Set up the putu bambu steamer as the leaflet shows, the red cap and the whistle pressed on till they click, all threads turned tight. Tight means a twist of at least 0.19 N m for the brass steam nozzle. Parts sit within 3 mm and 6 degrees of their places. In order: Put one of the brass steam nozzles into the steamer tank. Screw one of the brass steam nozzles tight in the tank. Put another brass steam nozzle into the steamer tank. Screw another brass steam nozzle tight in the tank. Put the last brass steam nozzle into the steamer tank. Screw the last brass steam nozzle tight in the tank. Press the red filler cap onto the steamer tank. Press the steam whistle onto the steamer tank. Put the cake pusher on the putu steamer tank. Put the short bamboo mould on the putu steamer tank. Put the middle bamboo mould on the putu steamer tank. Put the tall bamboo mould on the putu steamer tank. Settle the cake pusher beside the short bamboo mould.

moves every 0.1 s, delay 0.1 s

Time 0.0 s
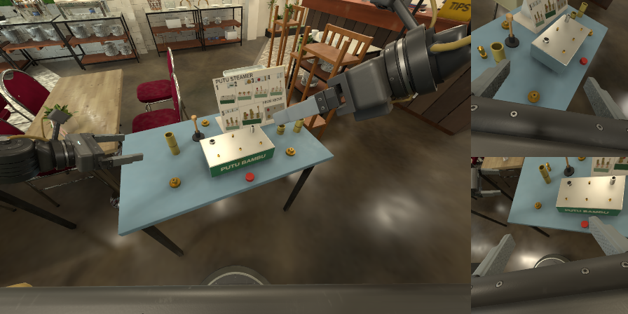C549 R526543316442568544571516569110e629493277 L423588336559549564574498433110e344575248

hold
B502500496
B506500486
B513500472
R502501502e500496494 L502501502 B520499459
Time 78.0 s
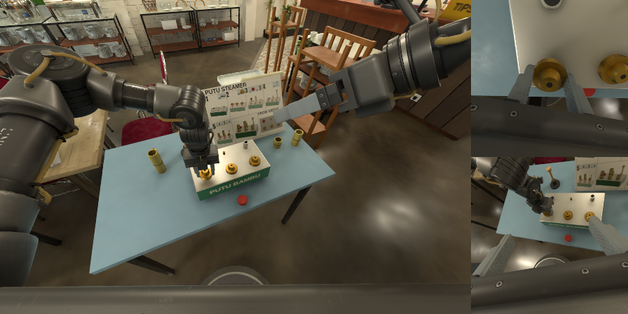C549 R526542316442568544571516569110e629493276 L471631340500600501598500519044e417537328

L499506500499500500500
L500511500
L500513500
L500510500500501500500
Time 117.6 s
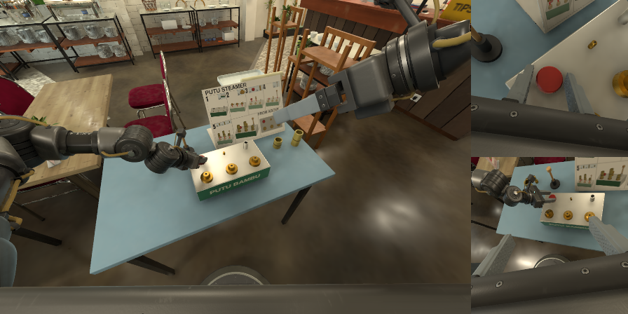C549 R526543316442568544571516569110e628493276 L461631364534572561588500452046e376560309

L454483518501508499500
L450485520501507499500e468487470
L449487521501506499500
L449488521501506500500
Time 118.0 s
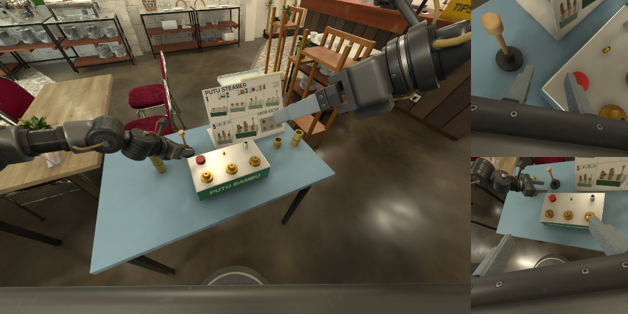C549 R526543316442568544571516569110e629493276 L442624371541571558582499443046e364555298

L449488521501507500500
L449489520501508499500
L448493521501508499500
L449499520501508499500
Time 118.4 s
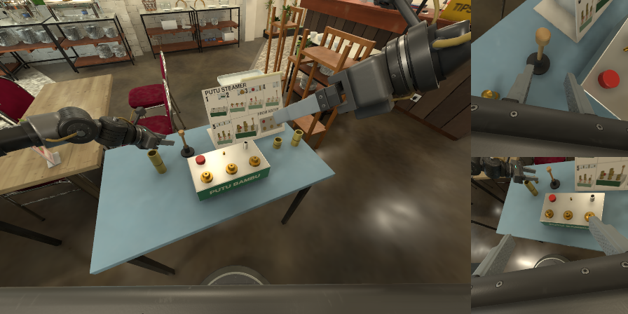C549 R526543316442568544571516569110e629493277 L422620379547569554576500435046e357554291

L453509519501509499500
L457521517501511499500
L468534513501511499500
L478543508501510499500
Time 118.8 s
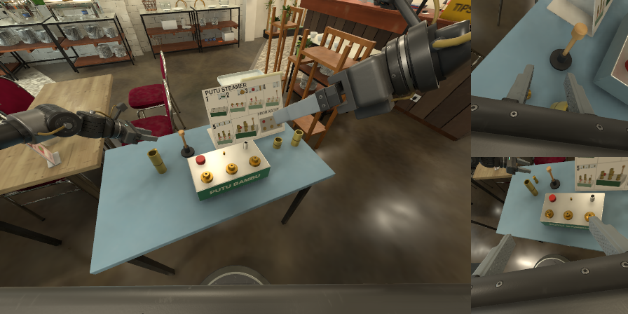C549 R526543316442568544571516569110e629493277 L406625386554568549567499426046e359557293

L489543503501508500500
L496535501501505500500
L500520500
hold
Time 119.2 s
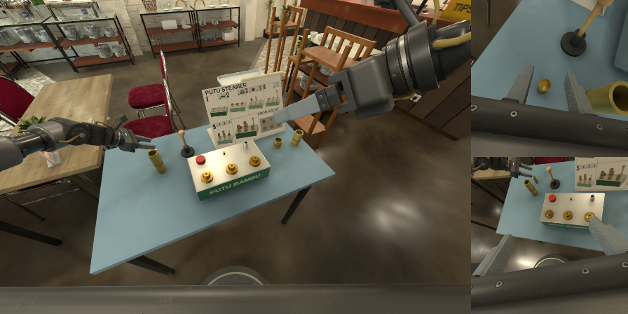C549 R526543316442568544571516569110e629493276 L402641387559567544560500420046e364565297

hold
hold
hold
L500511500500500500496
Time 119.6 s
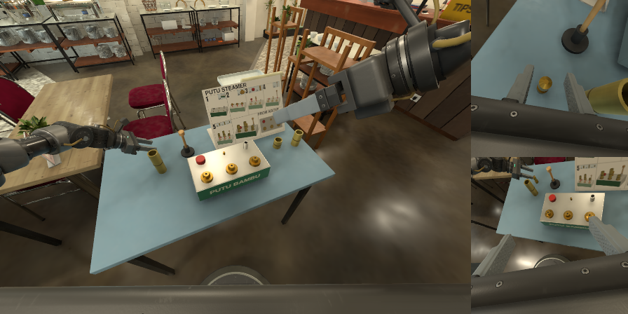C549 R526543316442568544571516569110e629493276 L402641387559567544560500420046e363565297

L500521500
L500527500
L499524501
L500515501
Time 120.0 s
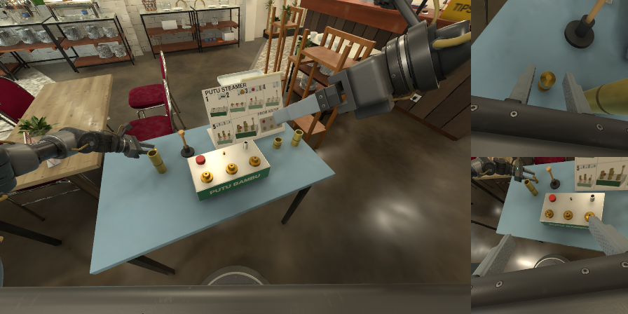C549 R526543316442568544571516569110e629493276 L402651387559567544560500420042e366570298

hold
L500500500
hold
hold
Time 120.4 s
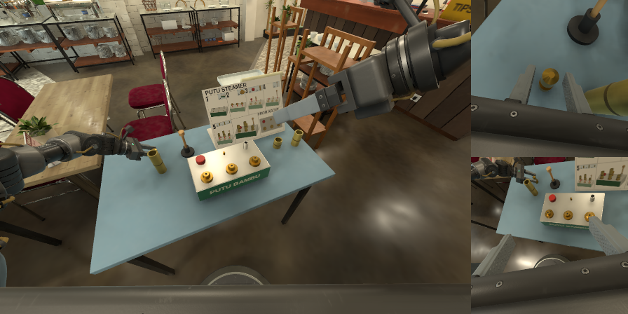C549 R526543316442568544571516569110e629493276 L402651387559567544560500420042e367572299

L500500500500500500460
L500500500500500500460
L500500500500500500460
L500500500500500500464
hold
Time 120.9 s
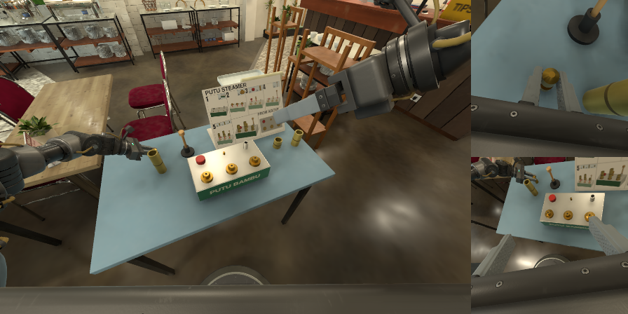C549 R526543316442568544571516569110e629493276 L402651387559567544560500420021e367572299

hold
L500494500
L500483500500498500500
L503469500500496500500
L508457499500494500500e484472488
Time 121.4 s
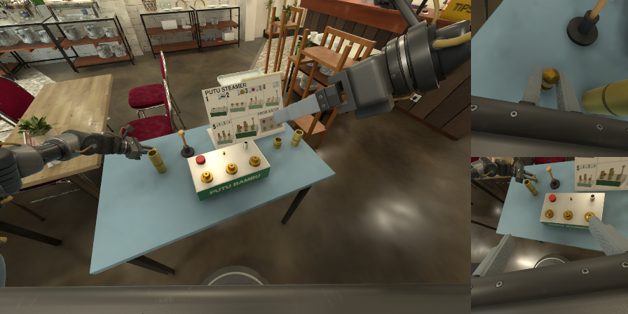C549 R526543316442568544571516569110e629493276 L402648387558567545561500421021e364568297

L518452497500492500500
L528454495500491500500
L538461494500491500500
L545470493500492500500
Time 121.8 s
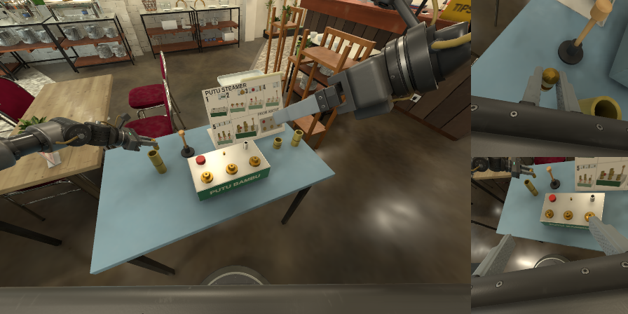C549 R526543316442568544571516569110e629493277 L410631386553567552570500428021e359559292

L551479493500492500500
L553487492500493500500
L555491491500493499500e514498517
L555494490500493499500e518496521
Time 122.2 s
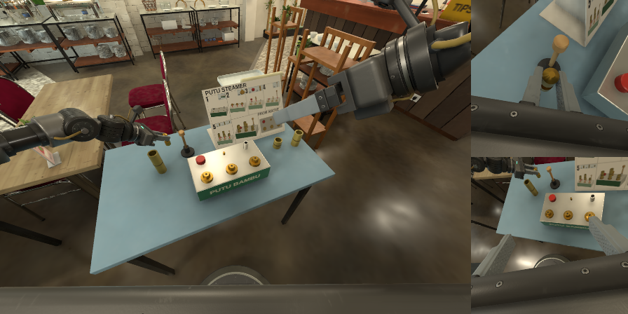C549 R526543316442568544571516569110e629493277 L429623383547568557577500436021e362557296

L555494490500493500500e524498525
L555495490500493500500e527498527
L555494491500493500500e531499529
L555495490500493500500
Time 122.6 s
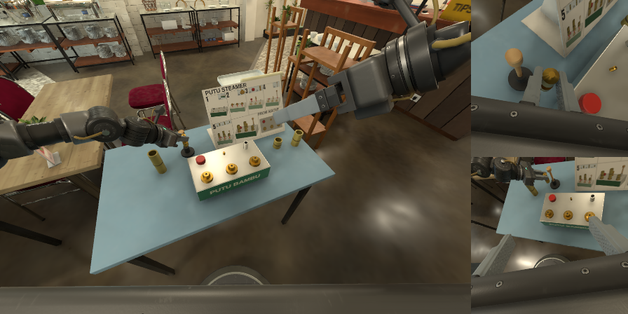C549 R526543316442568544571516569110e629493277 L451621380542567561583500444021e372556306

L556494490500494500500
L556494491500495500500
L554496491500494500500
L552499491500493500500
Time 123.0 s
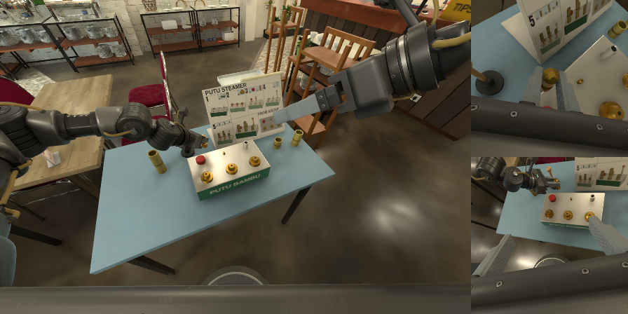C549 R526543316442568544571516569110e629493276 L475619376536567565588500452021e389556318

L543504492500493500500e551496523
L528509495500494501500e538502516
L513511498500495501500e523504509
hold
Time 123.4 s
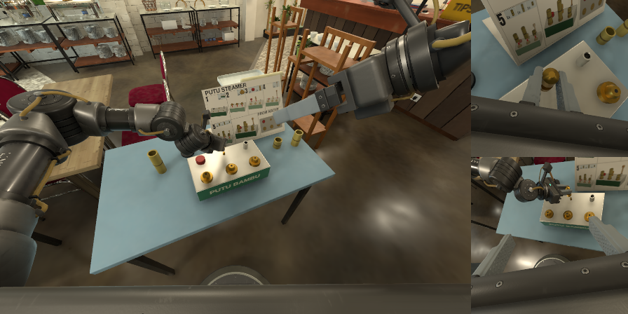C549 R526543316442568544571516569110e628493276 L486621374530568567591500459021e404556325

hold
hold
hold
L500505499
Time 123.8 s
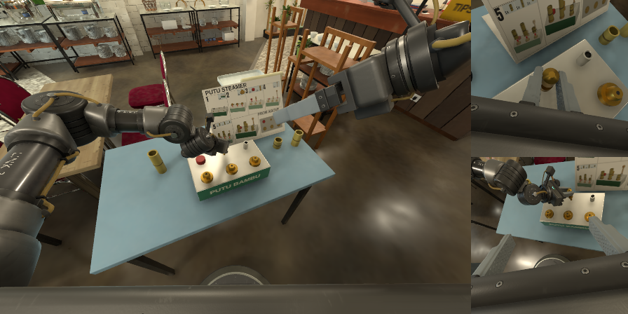C549 R526543316442568544571516569110e629493276 L487622374529568568592500460021e405556325

L500511499
L499514499
L499512500
L500511500
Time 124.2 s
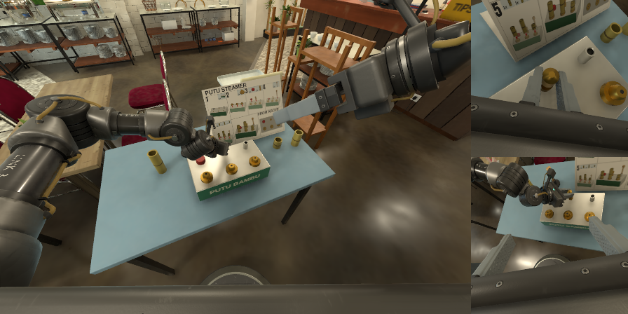C549 R526543316442568544571516569110e629493276 L487627373529568568592500460021e405560325

L500511500
L500511499
L500510499
hold
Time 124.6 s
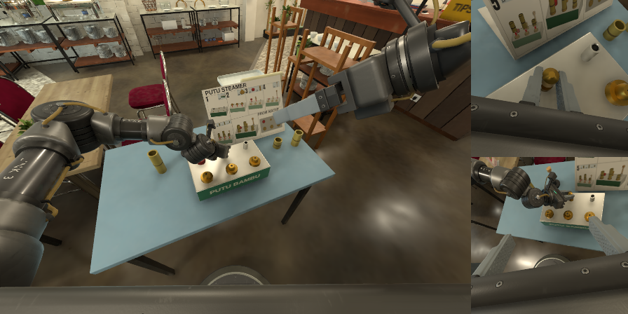C549 R526543316442568544571516569110e629493277 L487629374530567569592500460021e404562325

hold
L500506500
L500503500
L500500500
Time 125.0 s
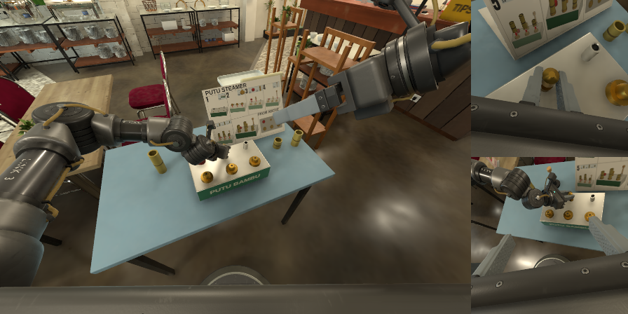C549 R526543316442568544571516569110e629493277 L487629374530567569592500460021e404562325

L500497500
hold
hold
hold
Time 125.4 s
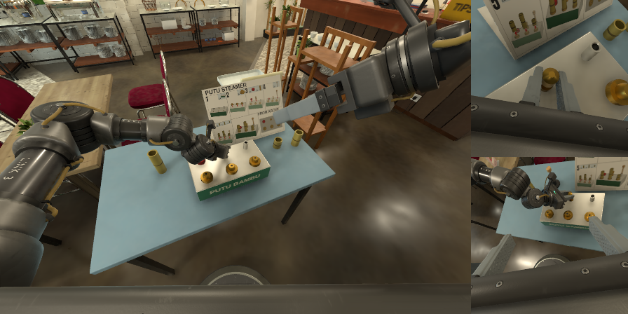C549 R526543316442568544571516569110e629493276 L487629373529567568592500460021e404562325

L500499499
hold
hold
hold
L500499499500500500521
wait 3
